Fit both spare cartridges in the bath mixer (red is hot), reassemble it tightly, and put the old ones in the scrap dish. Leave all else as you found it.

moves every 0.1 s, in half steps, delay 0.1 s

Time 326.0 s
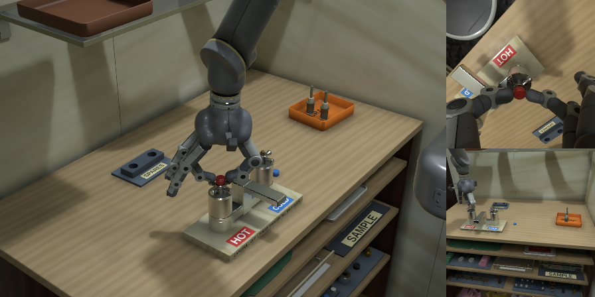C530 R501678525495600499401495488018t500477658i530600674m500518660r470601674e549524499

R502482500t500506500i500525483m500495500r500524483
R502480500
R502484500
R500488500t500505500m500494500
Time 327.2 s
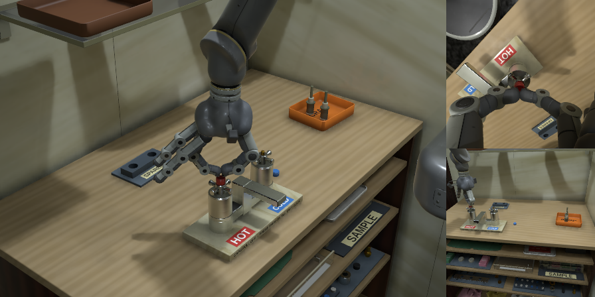C530 R501674525495600499401495488000t500487659i530624657m500508661r470624657e551522498

R500512500t500501499r500493506
R500514500r500492506
R500516500t500505498m500492496r500493505
R500520500t500512493m500479487r500493505
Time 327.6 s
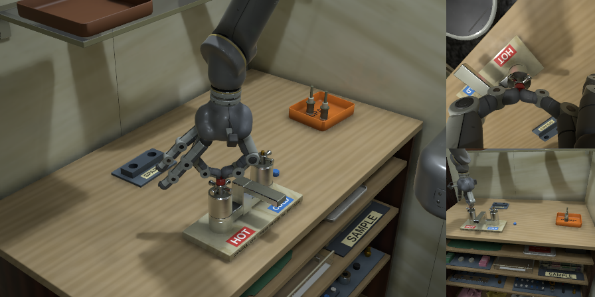C530 R501675525495600500401495488000t500488656i530614666m500507659r470617663e550523498

R500524500t500519488i500501499m500470477r500493505
R498526500t500520488i500499501m500469476r500492505
R498526498t500519490i500498501m500470478r500492505
Ri500498501r500492505
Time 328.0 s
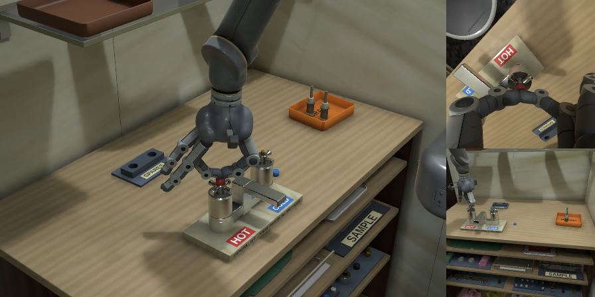C530 R501676525494600500401494488000t500489654i530611668m500505657r470609668e550524499

Rr500492504
Ri500501499r500491504
Rr500493504
R498522498
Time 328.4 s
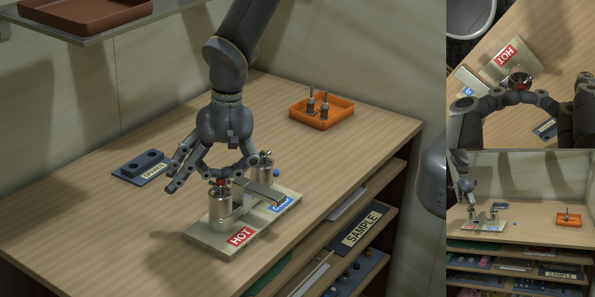C530 R501676525494600500401494488000t500489654i530604673m500505657r470599674e550524499

R498508500
R501492504t500518490m500471479r500499500
R514476526t500510494m500481486r500507496
R530466552t500495501i500513491m500502497r500517491
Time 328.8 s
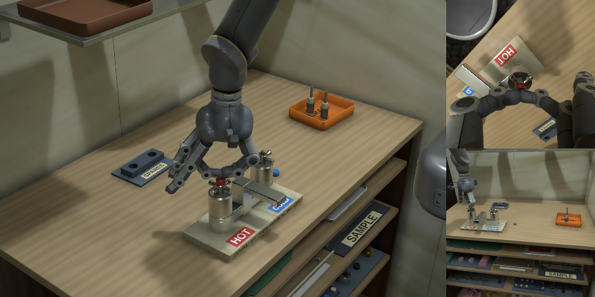C530 R501676525495600499401495488000t500490655i530603674m500506658r470595676e551523499

R545472572t500485503i500521484m500517502r500522487
R550488582t500484503m500519502r500518488
R549502586r500511492
R551510588r500508493
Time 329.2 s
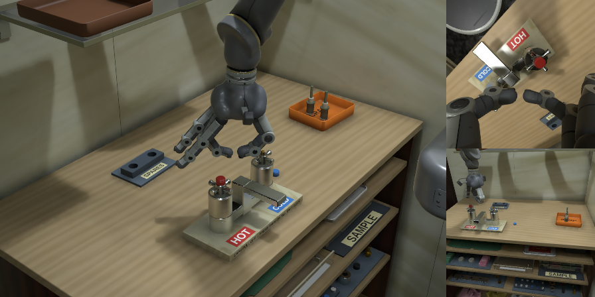C530 R511670542494600499401494488020t500477658i530617664m500521660r470618663e561521508

R553518587t500497500i500507494
R551524586r500505496
R548532582
R546538580r500503497
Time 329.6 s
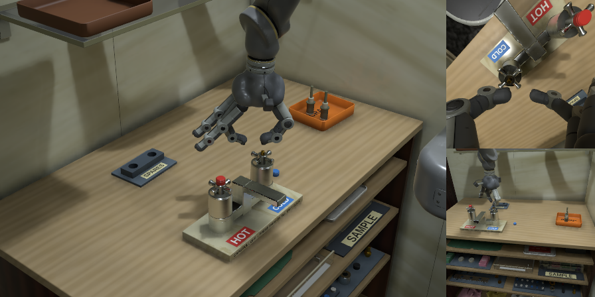C530 R520674559495600499401495488029t500473658i530622659m500525660r470622659e566525517

R545548576r500501499
R542558571
R537568559
R529576550
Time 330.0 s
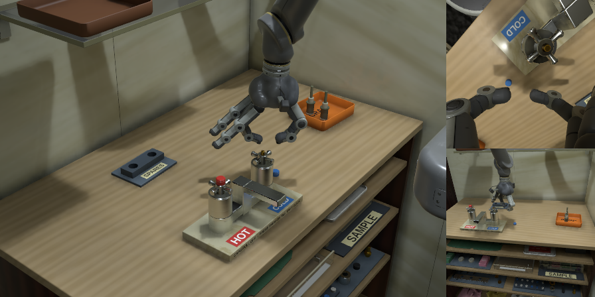C530 R531686577495600499401495488029t500472658i530625657m500525660r470625657e571540532

R521574535
R511566521
R505546507
R502528500
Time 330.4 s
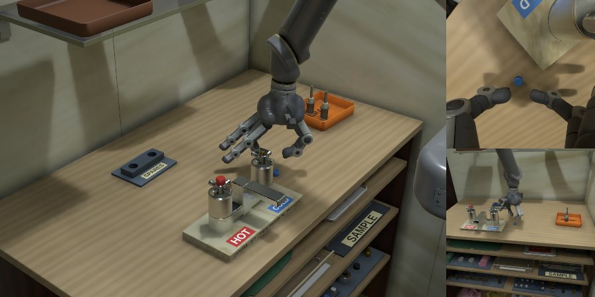C530 R535700584495600499401495488029t500472658i530625657m500525660r470625657e572551538

R500512500
hold
hold
hold
R498512500
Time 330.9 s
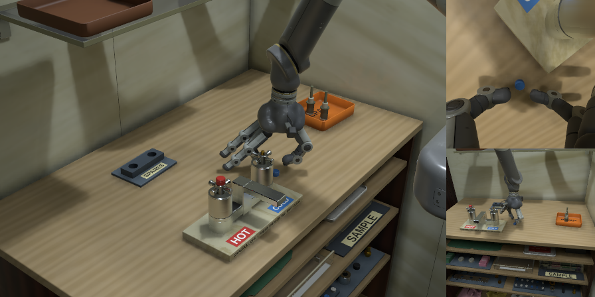C530 R535704584495600499401495488029t500472658i530625657m500525660r470625657e571553539

R498524500
R500530500e488524502
R500528502
R498522500
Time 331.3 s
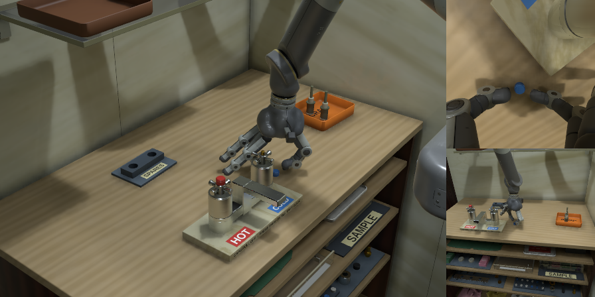C530 R535708584495600499401495488029t500472658i530625657m500525660r470625657e570557539

R500512500t500504500m500496500
R502506500t500505500m500495500
R500502500t500505500m500495500
Rt500504500m500495500
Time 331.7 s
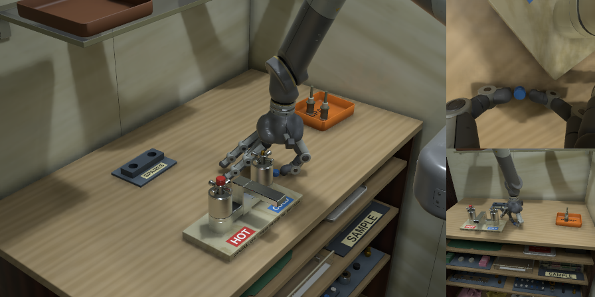C530 R535712584495600499401495488022t500476658i530625657m500521660r470625657e569560540

R500500500m500496500
Rt500503500
Rt500499499i500499500m500498499r500499501
Rt500501498i500496503m500495497r500494505
Ri500493506r500493506
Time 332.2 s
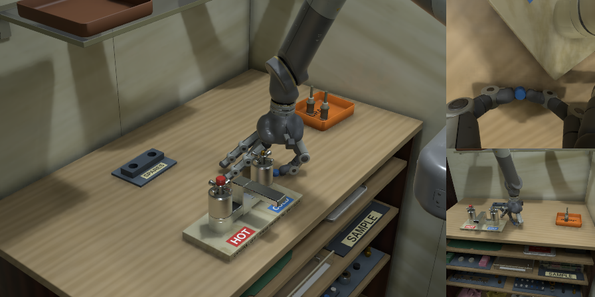C530 R535711584495600499401495488017t500478658i530623658m500518660r470624657e569560540

R500498500t500503499i500492506m500495498r500493506
R500480498i500492506r500492506
R497458494i500492506r500492506
R493432481i500492505r500492506
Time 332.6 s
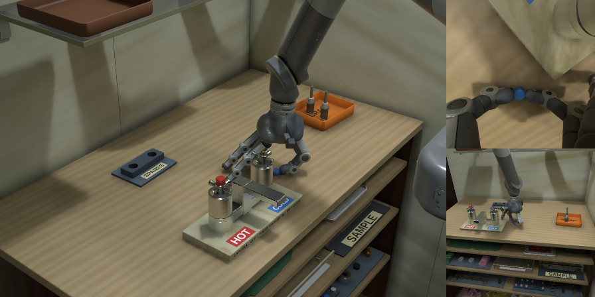C530 R535709584494600499401494488016t500478657i530614665m500517659r470615665e570556539

R487410467i500492505r500492505
R481404452i500492505r500495503
R477410439i500492504
R476420429i500494503r500497502
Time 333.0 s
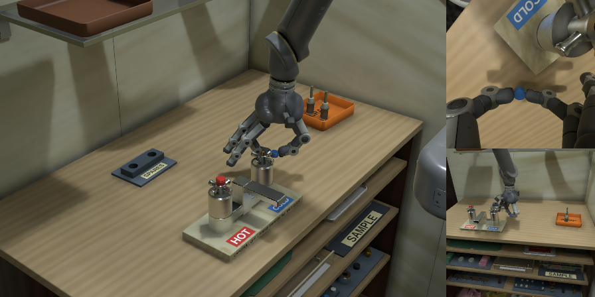C530 R532690576494600500401494488016t500478657i530605671m500517659r470606671e569537529

R473426425
R473442427
R474460433
R483484452
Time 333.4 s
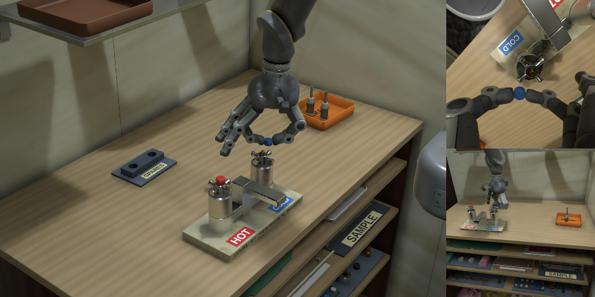C530 R527676562494600500401494488016t500478657i530600673m500517659r470604672e568526520

R490500473
R496506488
hold
hold
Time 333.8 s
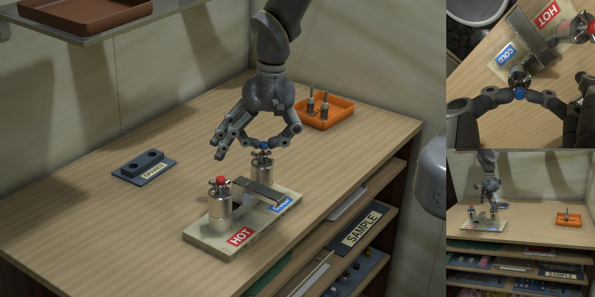C530 R525675555495600500401495488016t500478657i530600673m500517659r470604673e566523516

hold
R500508500
R498516500
R498516500
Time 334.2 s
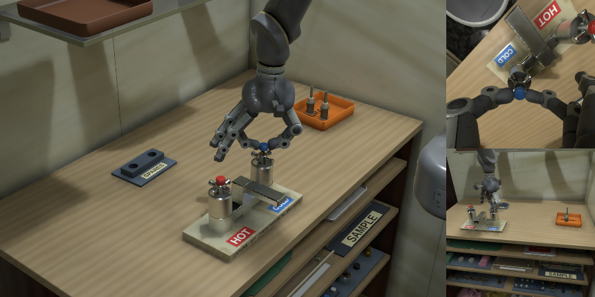C530 R524676554495600499401495488016t500478657i530600673m500517659r470604673e566524516

R500510500
R500504500
hold
R500500500
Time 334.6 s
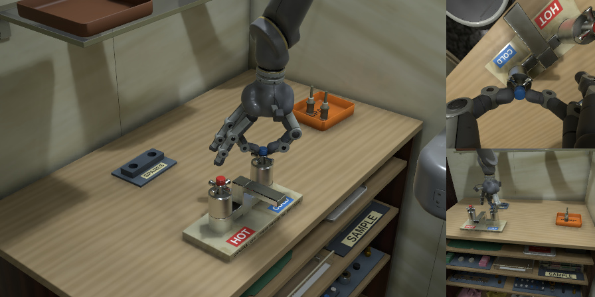C530 R524678555495600499401495488016t500478657i530600673m500517660r470604673e565525517

hold
Rt500502499m500497499
Rt500501500m500499500
R500498500t500499500m500501500
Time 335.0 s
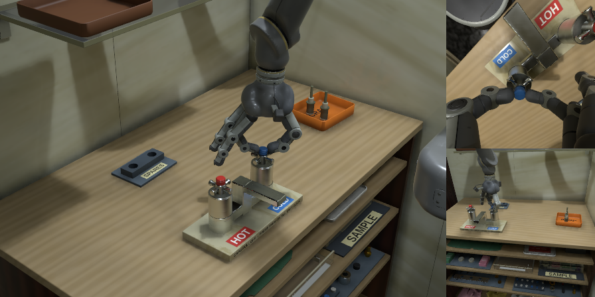C530 R524678555495600499401495488016t500478657i530600673m500517660r470604673e565525517

Rt500498500m500502500
R500498500t500497500m500502500
R500490500
R500482500t500506500i500524484m500496500r500521484
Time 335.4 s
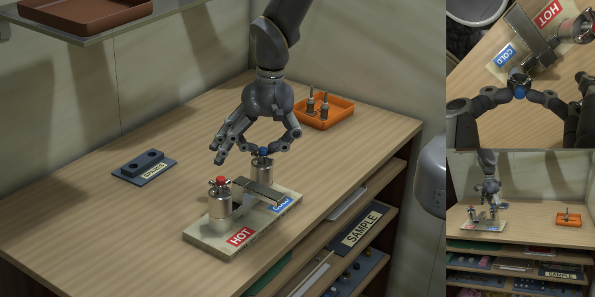C530 R524677555495600499401495488020t500476658i530600673m500519660r470604673e565525517

R502480500m500495500
R502484500i500519486m500495500
R500488500t500504500m500495500
R498492500t500503500m500495500
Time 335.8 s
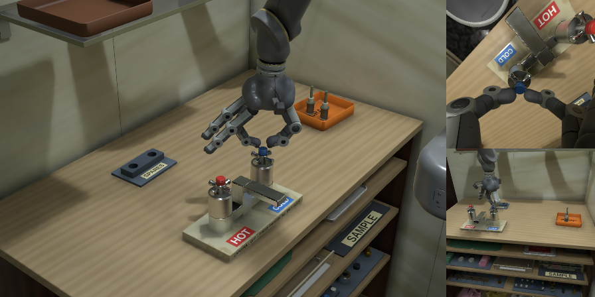C530 R524673555495600499401494488009t500482658i530624658m500514660r470624657e567522515

Rt500503500m500495500
R500498500t500504500m500495500
R500502500t500504500m500496500
R500504500t500505500m500497500
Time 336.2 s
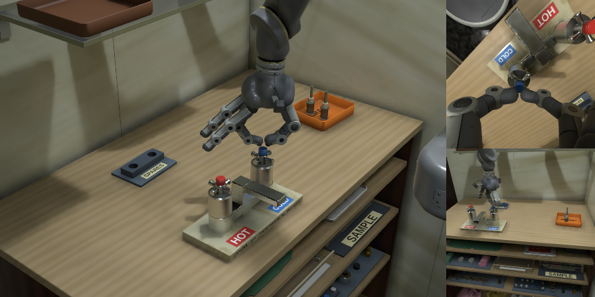C530 R524673555495600499401495488000t500485658i530625657m500508660r470624657e567522515

R500508500t500505500
R500508500t500505500
R500510500t500503498i500493506m500494497r500495505
R500512500t500501498m500495497r500494505
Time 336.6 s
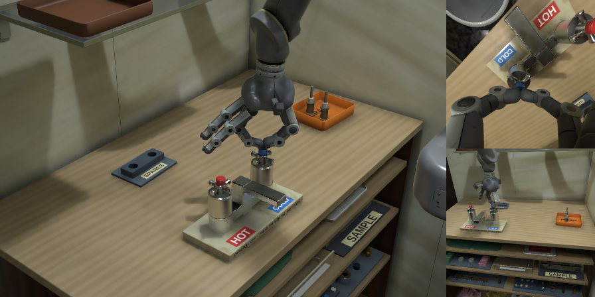C530 R524674555495600499401495488000t500489659i530624657m500508661r470624657e567523516

R502514500t500501498i500492506r500493506
R500518500t500508495i500493506m500484491r500494504
R502520500t500516490i500492505m500474481r500492506
R500522500t500520487i500492505m500468475r500492506
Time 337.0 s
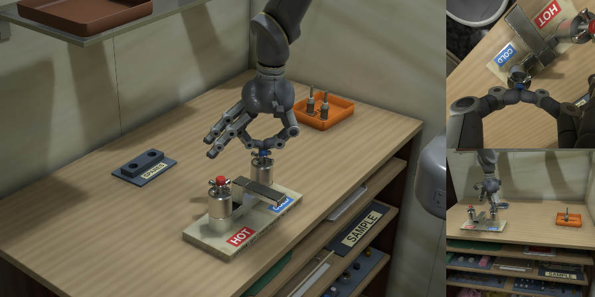C530 R524676555495600500401495488000t500489656i530615665m500506659r470616664e566524516

R498524498i500492505m500469476r500492505
R498524498t500519489i500492505r500492505
Ri500492505m500470478r500492505
R498524498i500492505r500492505
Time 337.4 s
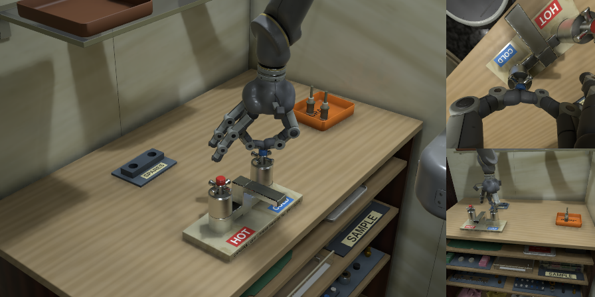C530 R525676555494600500401494488000t500490654i530605671m500506657r470606670e566524517

Ri500493504r500492504
Rr500495502
R498522498r500497501
R500506498r500497501
